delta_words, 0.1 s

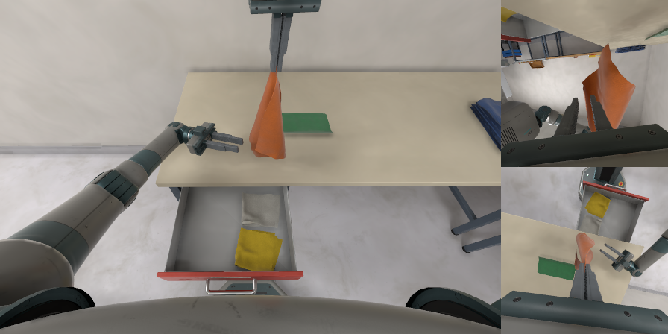R 61 271 486, -1 100 7, -100 0 -9, 2. L -46 545 471, 92 -15 -36, 37 5 93, 29. Base. Head 0 55. Camera 1509, 0 82 57, 100 0 0

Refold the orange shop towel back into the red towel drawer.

R right 0 tipaway 0 close 2 L right 40 up 6 near 13 tipaway 0
